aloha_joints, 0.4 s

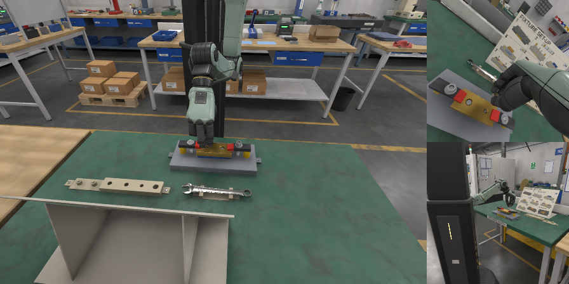R joints 62 1 118 9 -82 -11, 348 -396 965, 2 0 -100, 66 -75 1, 9, tips 19 41 149, 31 67 150, 8 71 150, -13 51 69. Torso joints 754. Base. Camera 743 -728 1367, -58 53 -62, 67 74 0
[1.081, 0.009, 2.065, 0.151, -1.435, -0.196, 0.08, 0.019, 0.041, 0.149, 0.031, 0.067, 0.150, 0.008, 0.071, 0.150, -0.013, 0.051, 0.069, 0.754, 0.000, 0.000, 0.000]

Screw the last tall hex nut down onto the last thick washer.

[1.280, 0.010, 2.102, 0.289, -1.523, -0.410, 0.00, 0.020, 0.047, 0.146, 0.030, 0.063, 0.149, 0.008, 0.068, 0.149, -0.013, 0.051, 0.069, 0.754, 0.000, 0.000, 0.000]
